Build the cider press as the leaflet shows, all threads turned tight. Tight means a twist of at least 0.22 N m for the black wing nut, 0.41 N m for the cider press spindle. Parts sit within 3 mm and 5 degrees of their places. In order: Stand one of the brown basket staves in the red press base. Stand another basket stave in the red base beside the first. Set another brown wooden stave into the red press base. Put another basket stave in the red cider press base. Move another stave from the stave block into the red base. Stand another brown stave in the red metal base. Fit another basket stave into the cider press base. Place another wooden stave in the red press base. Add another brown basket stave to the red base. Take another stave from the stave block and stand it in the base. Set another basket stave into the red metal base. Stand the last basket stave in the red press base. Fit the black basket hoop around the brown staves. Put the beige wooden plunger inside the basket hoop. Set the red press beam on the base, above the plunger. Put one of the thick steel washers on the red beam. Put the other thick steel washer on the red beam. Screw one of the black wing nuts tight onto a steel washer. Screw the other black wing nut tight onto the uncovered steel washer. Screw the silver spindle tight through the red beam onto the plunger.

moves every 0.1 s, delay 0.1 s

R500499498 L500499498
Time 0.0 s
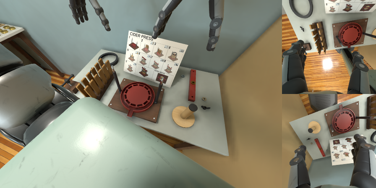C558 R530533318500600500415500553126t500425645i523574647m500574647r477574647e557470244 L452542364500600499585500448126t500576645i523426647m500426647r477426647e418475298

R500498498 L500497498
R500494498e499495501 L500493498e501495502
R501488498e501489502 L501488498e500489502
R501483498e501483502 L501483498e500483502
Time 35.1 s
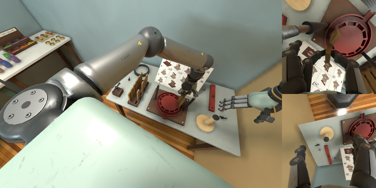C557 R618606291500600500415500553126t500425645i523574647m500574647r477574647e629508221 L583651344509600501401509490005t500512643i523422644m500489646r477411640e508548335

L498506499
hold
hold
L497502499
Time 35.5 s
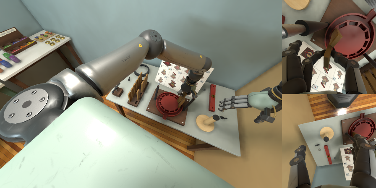C558 R618606291500600500415500553126t500425645i523574647m500574647r477574647e629508221 L583653343509600501401509490005t500512643i523422644m500489646r477411640e508549334

L498501500
L498495500
L498490499
L498489499
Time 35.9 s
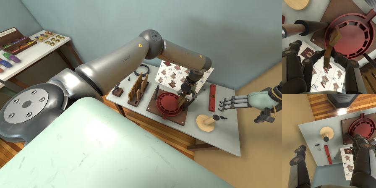C558 R618606291500600500415500553126t500425645i523574647m500574647r477574647e629508221 L582653343509600501401509490005t500512643i523422644m500489646r477411640e508549334

L498494499
L498497499
hold
hold
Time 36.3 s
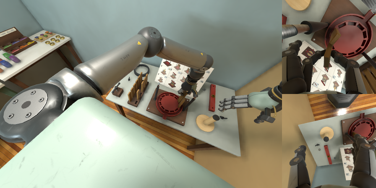C558 R618606291500600500415500553126t500425645i523574647m500574647r477574647e629508221 L582650343509600501401509490005t500512643i523422644m500489646r477411640e507547335

hold
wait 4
L498501500500501498500
L497503500499501496500
L496504500
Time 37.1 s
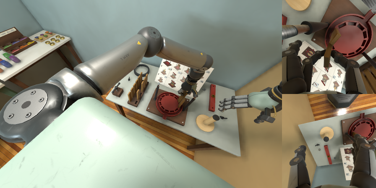C558 R618606291500600500415500553126t500425645i523574647m500574647r477574647e628508221 L582650343510599501401510491005t500512643i523422644m500489646r477411640e507547335

L497505500500500498500
L499507499e504502498
L499509499e505505497
L499511499
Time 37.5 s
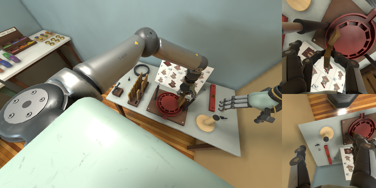C558 R618606291500600500415500553126t500425645i523574647m500574647r477574647e629508220 L582653343513599500401513491005t500512643i523422644m500489646r477411640e505549337

L497516500
L495519501
L497514501
L497508500
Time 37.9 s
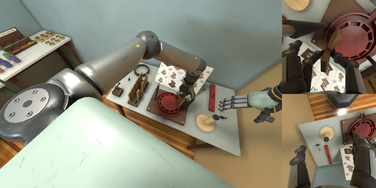C557 R618606291500600500415500553126t500425645i523574647m500574647r477574647e629508221 L583657344514599501401514491005t500511642i523422644m500488647r477411640e506551337

hold
hold
hold
L498500499
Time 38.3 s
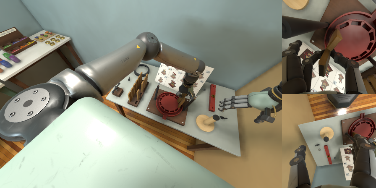C558 R618606291500600500415500553126t500425645i523574647m500574647r477574647e629508221 L582658344514599501401514491005t500511642i523422644m500488647r477411640e506552336

L498497499
L498495499
L498494499
L498495499500500499500
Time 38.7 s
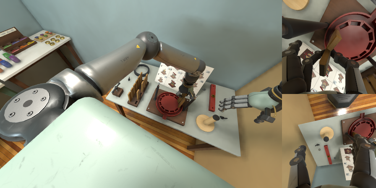C558 R618606291500600500415500553126t500425645i523574647m500574647r477574647e628508220 L582657343513599500401513491005t500511643i523422644m500489647r477411640e505551336

L498497499500500498500
L498498500501500497500
L498498500501500497500
L497499499501500497500
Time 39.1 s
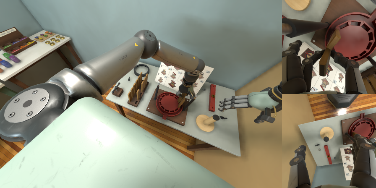C558 R618606291500600500415500553126t500425645i523574647m500574647r477574647e628508221 L582656343516599501402516491005t500511643i523422644m500489647r477411640e503551338

L497499499501500497500
L498499499500500498500
hold
hold
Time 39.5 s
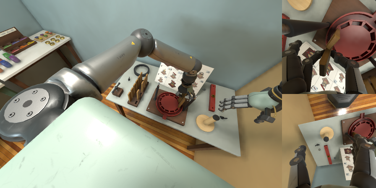C558 R618606291500600500415500553126t500425645i523574647m500574647r477574647e629508220 L582656343520598502402520491005t500511643i523422644m500489647r477411640e500551340

L498499499
hold
L498499500
L498500500
L498502500
L498504500
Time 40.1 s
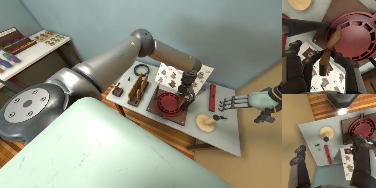C558 R618606291500600500415500553126t500425645i523574647m500574647r477574647e629508220 L581657343520598502402520491005t500511643i523422644m500489647r477411640e500551340

L498504500
L499503500
L499503499
L498503499
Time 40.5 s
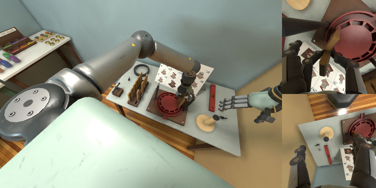C558 R618606291500600500415500553126t500425645i523574647m500574647r477574647e629508220 L582659343519598502402520491005t500511643i523422644m500489647r477411640e501552339

L498502500
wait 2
L499499499
hold
L499501499
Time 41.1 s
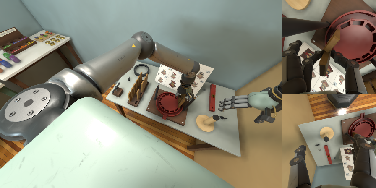C558 R618606291500600500415500553126t500425645i523574647m500574647r477574647e629508220 L581660343520598502402520491005t500511643i523422644m500489647r477411640e501553339

L499503500500500501500
L499505500
L499506499500500501500
L499506499
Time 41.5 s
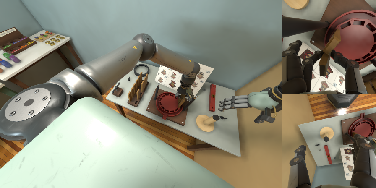C558 R618606291500600500415500553126t500425645i523574647m500574647r477574647e628508221 L582662344518598502402518491005t500511643i523422644m500489647r477411640e502554339

L499506499500500501500
L499504500
hold
hold
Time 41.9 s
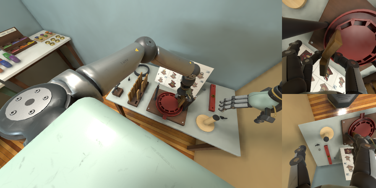C558 R618606291500600500415500553126t500425645i523574647m500574647r477574647e628508221 L582664343517599502402517491005t500511643i523422644m500489647r477411640e504556337

hold
Lt500489495m500521490
Lt500499500m500501500
Lt500501500m500499500
hold
Lt500501499m500501499
L499498499t500501500i500498499m500500499r500499499
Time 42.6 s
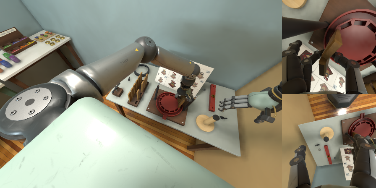C558 R618606291500600500415500553126t500425645i523574647m500574647r477574647e629508221 L582664343517599502402517491009t500513643i523422644m500486648r477411640e504556337

L499497499t500506500i500495498m500495499r500498498
L498494499t500511501i500486493m500491499r500492494
L498485500i500486492m500493499r500490492e501490501
L498474500t500506501i500487491m500496500r500490492e500481502
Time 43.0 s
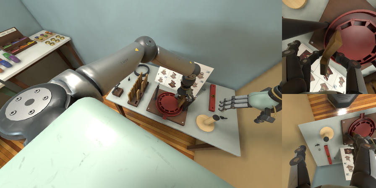C558 R618606291500600500415500553126t500425645i523574647m500574647r477574647e628508221 L582663343517599502402517491018t500518643i523416642m500482646r477409638e503556337

L498470500t500501501i500489492m500499500r500493494
L498470499r500495496
L497468498500502501500i500495496
L493462498500504501500i500496497m500501500
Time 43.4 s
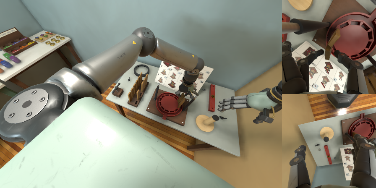C558 R618607291500600500415500553126t500425645i523574647m500574647r477574647e629509221 L582653343517598502402517491027t500523645i523401632m500478646r477399630e502548339

L481456497500506501500
L466454496500507501500e471466512
L453462494499508501500
L442472492499508502500
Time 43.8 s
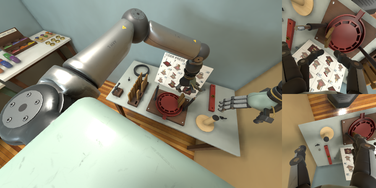C558 R617606291499600500415500553126t500425645i523574647m500574647r477574647e628509221 L574634342516599501401516499025t500522645i523397629m500479646r477397629e492535343

L438483492500508502500
L437490494500507502500e448488511
L436492498499507502500e445490508
L437493504499507502500e444493505
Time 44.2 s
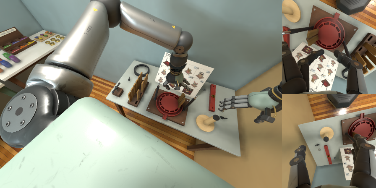C558 R618606291500600500415500553126t500425645i523574647m500574647r477574647e629508220 L549625340514599500402514511025t500522645i523397629m500479646r477398629e470526349

L437493512500507502500e443495501
L440494518500506501500e444498497
L440497523500507502500
L443504524500508502500
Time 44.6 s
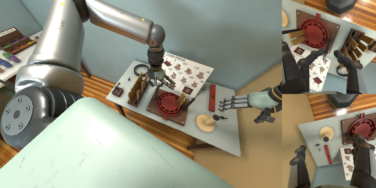C558 R618606291500600500415500553126t500425645i523574647m500574647r477574647e629508221 L522622345513599498403513520025t500522645i523397629m500479646r477398629e444524350

L449519522500508502500
L457534519501508502500
L469548514501509502500
L481552508501508502500e499530505
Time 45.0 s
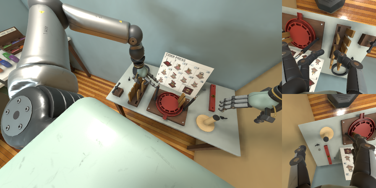C558 R618605291500600500415500553126t500425645i523574647m500574647r477574647e629508221 L501630354510599497406511532025t500522645i523397629m500479646r477398629e426530347

L491543503501505501500
L498529500501503500500
L500515499e503514502
L500505498e501511501
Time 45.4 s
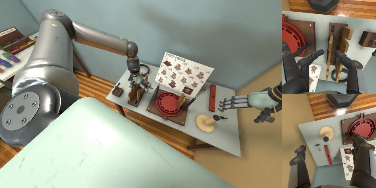C558 R618606291500600500415500553126t500425645i523574647m500574647r477574647e629508220 L495649357508600496409509541025t500522645i523397629m500479646r477398629e425540349

Le502505501
hold
hold
hold
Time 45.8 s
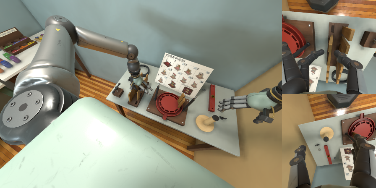C558 R618607291500600500415500553126t500425645i523574647m500574647r477574647e630509221 L496652357508600496409509541025t500522645i523397629m500479646r477398629e425544349

hold
hold
hold
L500499499
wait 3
L499509499500500501500
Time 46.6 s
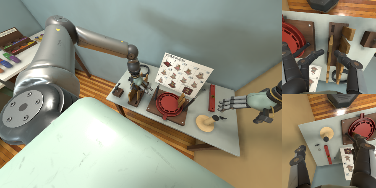C558 R618607291500600500415500553126t500425645i523574647m500574647r477574647e629509221 L496651357508600497409509541025t500522645i523397629m500479646r477398629e425544349

L499518499
L499521500
L500518500t500499500m500501500
L499512499t500495500m500504500
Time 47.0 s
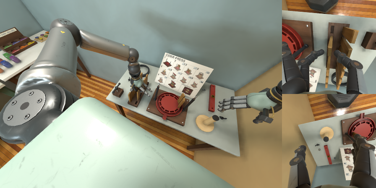C558 R618607291500600500415500553126t500425645i523574647m500574647r477574647e629509221 L496658357507600496409508541025t500522645i523397629m500479646r477398629e427547350

L499505499
L500501499m500504500
Lt500495500m500504500
Lm500504500
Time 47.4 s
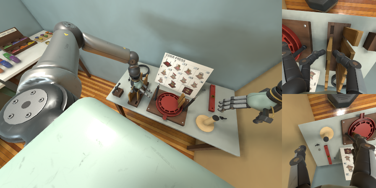C558 R618607291500600500415500553126t500425645i523574647m500574647r477574647e629509221 L496661357507600496409508541018t500518645i523397629m500483646r477398629e428549350

Lt500495500m500504500
Lt500495500m500504500
Lm500504500
L499497499t500495498m500509497r500501501
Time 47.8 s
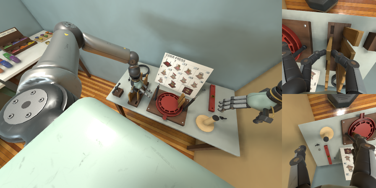C558 R618607291500600500415500553126t500425645i523574647m500574647r477574647e629509221 L496661357507600496409508541010t500514645i523397629m500486647r477398629e428549350

L499485499t500486493i500503503m500523488r500505504
L500470499500499500500t500478487i500506505m500534478r500506505
L501458498499495500500t500477487i500507506m500535478r500506505e493481497
L503450499499490500500t500476487i500506505m500535478r500506505e495476497
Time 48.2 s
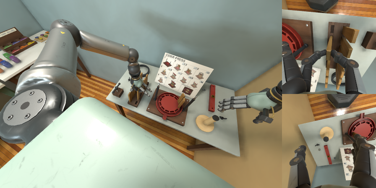C558 R618607291500600500415500553126t500425645i523574647m500574647r477574647e629509221 L496655357508600497409508540006t500512644i523400631m500489646r477401632e426547349

L507444500500486500500i500506505r500506505e498476497
L514440502500482500500i500507505r500507505e506476499
L526446505500480500500e519478503
L538455509500480500500e535472505
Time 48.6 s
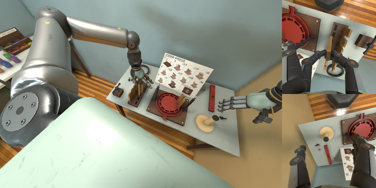C558 R618607291500600500415500553126t500425645i523574647m500574647r477574647e630509221 L499632358509600498403509521005t500511644i523408638m500489646r477408638e424537348

L549474512499482501500i500503502r500503502e551474507
L557491514500483500500i500503502r500504502e560487508
L561504513500484500500
L560511510500485500500
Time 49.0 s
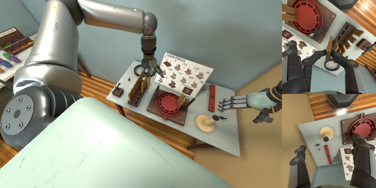C558 R618607291500600500415500553126t500425645i523574647m500574647r477574647e629509221 L519619363508600500401508493005t500511644i523412640m500489646r477413641e443527351

L560512503501486499500r500504502
L559512496501486499500
L560513488501485499500e564512489
L559513483501485500500r500503501
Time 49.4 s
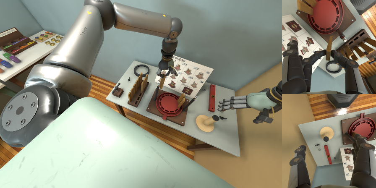C558 R618607291500600500415500553126t500425645i523574647m500574647r477574647e629509220 L542624365508600502404508474005t500511644i523413641m500489646r477417643e469531350

L558513481501485499500
L555515482501485499500r500503501
L546524484500487499500
L535531487500490499500
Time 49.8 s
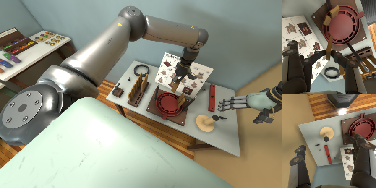C558 R618607291500600500415500553126t500425645i523574647m500574647r477574647e629509221 L571631358507600504414508450005t500511644i523413641m500489646r477421644e495538342

L517532494501494499500
L503525499
L497515501
L497505500
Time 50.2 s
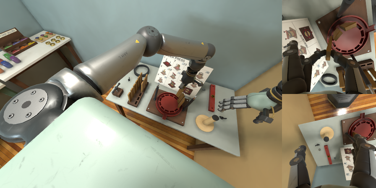C558 R617607291500600500415500553126t500425645i523574647m500574647r477574647e628509221 L580644354507600505419509442005t500511644i523413641m500489646r477421645e506548335

hold
hold
hold
hold
